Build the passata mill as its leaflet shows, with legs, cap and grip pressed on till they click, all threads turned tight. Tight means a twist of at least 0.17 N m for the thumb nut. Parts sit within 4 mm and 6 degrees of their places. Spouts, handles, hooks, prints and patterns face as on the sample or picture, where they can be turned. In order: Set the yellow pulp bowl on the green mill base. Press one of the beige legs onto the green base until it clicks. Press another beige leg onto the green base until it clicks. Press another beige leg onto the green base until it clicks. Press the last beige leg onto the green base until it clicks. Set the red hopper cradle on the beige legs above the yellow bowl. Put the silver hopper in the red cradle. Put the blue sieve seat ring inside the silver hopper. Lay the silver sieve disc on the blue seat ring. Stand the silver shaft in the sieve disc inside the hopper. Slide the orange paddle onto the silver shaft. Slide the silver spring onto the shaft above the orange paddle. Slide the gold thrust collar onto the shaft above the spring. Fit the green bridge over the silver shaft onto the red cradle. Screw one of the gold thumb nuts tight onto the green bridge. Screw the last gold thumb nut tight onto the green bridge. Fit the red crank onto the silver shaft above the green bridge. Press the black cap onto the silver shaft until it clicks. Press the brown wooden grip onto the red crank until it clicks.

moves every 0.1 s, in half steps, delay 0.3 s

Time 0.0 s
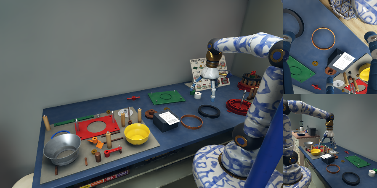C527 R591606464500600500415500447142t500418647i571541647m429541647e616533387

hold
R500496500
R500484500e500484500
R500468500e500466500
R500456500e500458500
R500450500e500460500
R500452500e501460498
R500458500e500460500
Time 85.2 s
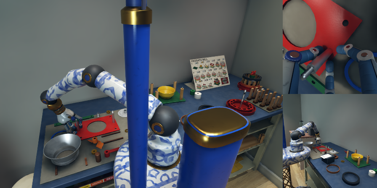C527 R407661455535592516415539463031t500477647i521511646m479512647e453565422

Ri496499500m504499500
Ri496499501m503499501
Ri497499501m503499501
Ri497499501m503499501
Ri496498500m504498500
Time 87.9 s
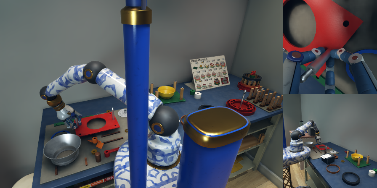C527 R408655455535592515415538463008t500481646i507505645m493504645e455561422

R500498500502500496500
hold
R502496501
R503484499
R501470498
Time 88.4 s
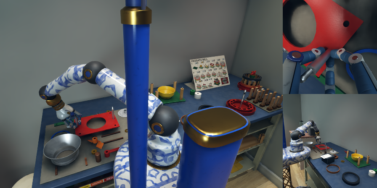C527 R407654455536592516415539463008t500481646i507505645m493504645e455561422

R501452498
R500434500i466476463
R502420501
R503418499
R501428498
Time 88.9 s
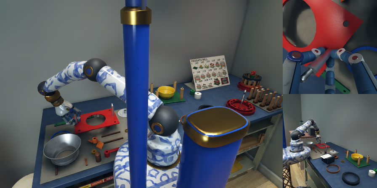C527 R407647455535592516415539463008t500481646i507505645m493504645e456558421

R501442498
R500458500
R502474501
R500486500
R501494498
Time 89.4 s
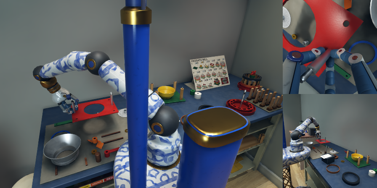C527 R407628455535592516415539463008t500481646i507505645m494504645e459550419

hold
hold
B500499500
B501492500
B504479500
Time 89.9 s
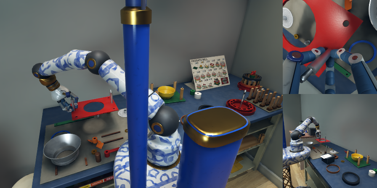C527 R407626455536592516415539463008t500481646i507505645m494504645e460549419

B506464500
Ri466475463m533479467 B507453499
B508447499
B509445500
B509448500
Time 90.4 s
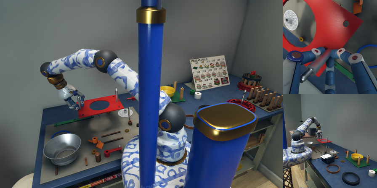C527 R417626461536592516415539464008t500481646i507505645m494504645e467549423

B507457499
B505469499
B503483500
hold
hold
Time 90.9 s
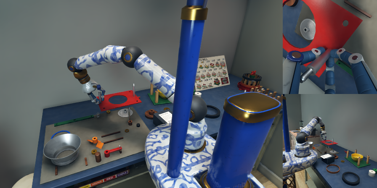C527 R441626476536592515415539464008t500481646i507505645m494504645e492549439

hold
hold
hold
hold
R508490506i466475462m532479467
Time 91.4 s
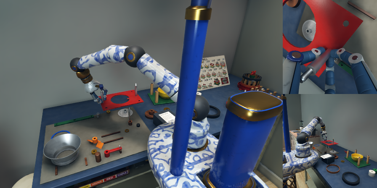C527 R443626477536592516415539464008t500481646i507505645m494504645e495549441

R517484515
R532480530502502496500
R546482541502504496500
R561480556501504498500
R571482568499504497500
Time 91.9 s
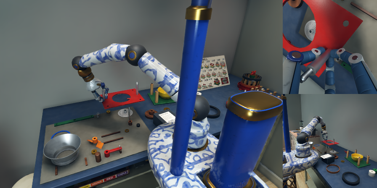C527 R445624480536592516415539464008t500481646i507505645m494504645e497548442

R577482573500504496500m532480468
R577484573502504496500
R578486571502504496500
R579486574502504496500
R578488576502504496500
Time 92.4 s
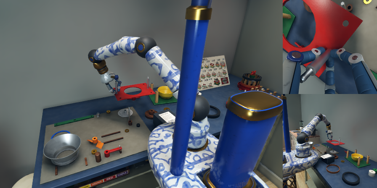C527 R464620497536592514414539467008t500481646i507504645m494504645e507541448

R577488573501504498500
R579490574499504497500
R579492574500504496500
R579492574502504496500
R577492573502504496500
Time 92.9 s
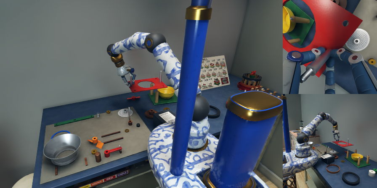C527 R486617518536592512412538470008t500481646i507504645m494504645e518538455

R578494571502504496500m531480469
R577496573502504496500
R571498568502504496500
R562500559502504496500
R551502546
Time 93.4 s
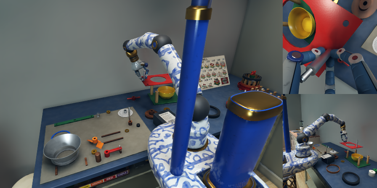C527 R508616539537592509411538474008t500481646i507505645m494504645e527541464

R540504536502502496500
R526506524
R515506514
hold
R502498501
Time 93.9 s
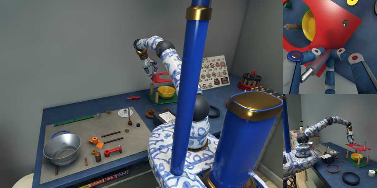C527 R522617553537592508411538476008t500481646i507504645m494504645e532550473

hold
hold
R499506497
R501518498502502496500t501532479i467474462m530480470
R502534501
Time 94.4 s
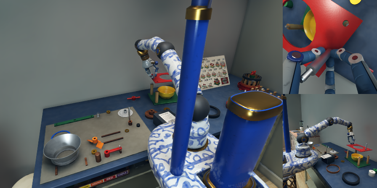C527 R524618554538592508411538476008t500481646i507504645m494504645e533552475

R502544501
R502546501501502498500
R500542500
R500532500
R501522498
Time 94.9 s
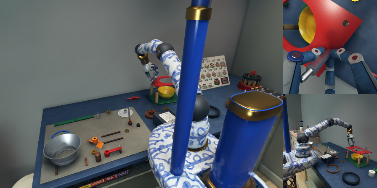C527 R524627554538592508411539477008t500481646i507504645m494504645e532553475

R501514498
R498512499
R498510499
R500508500
R501504498
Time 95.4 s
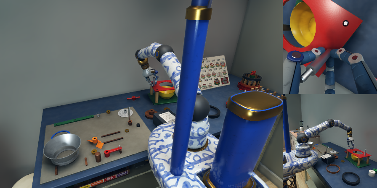C527 R524635554538592508410538478008t500481646i507504645m494504645e532556477

hold
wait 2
R500502500500500500500t500517491i480485484m517489488
Rt500501500i499500500m501500500
Rt500499500i501501500m499501500
Rt500499500i501501500m499501500
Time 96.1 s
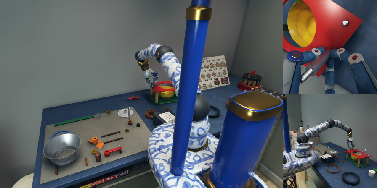C527 R524637554538592508410538478008t500481646i507504645m494504645e532557477

Rt500499499i502501499m499501499
Rt500498500i502501500m498501500
Rt500491500i513507501m487507501
Rt500487500i518510501m481510501
Rt500488500i520512501m479512501
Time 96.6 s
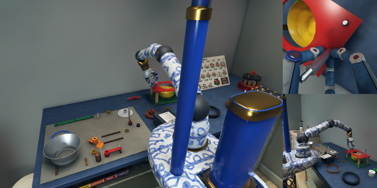C527 R524637554537592508410538478013t500478646i509505645m492505645e532557477

Rt500497500i518511501m482511501
R500496500t500503500i514509501m486510501
R500482500t500506500i510507501m490507501
R502458501t500506500i501501501m498502501
R501434498i493496501m506496501
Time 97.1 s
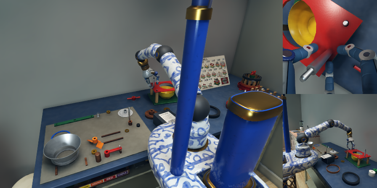C527 R524637554537592508410538478045t500465646i525514645m475513645e532557477

R500424500i491495501m509495501
R500426500
R500440500
R500460500m502499500
R500478500
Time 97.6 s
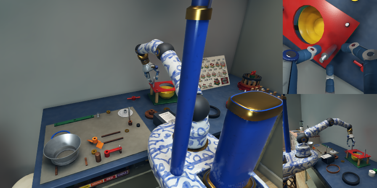C527 R524624554537592508410538478047t500472646i528516647m471517646e533553475

hold
R500498500
hold
hold
Rt500494500i505502500m495502500
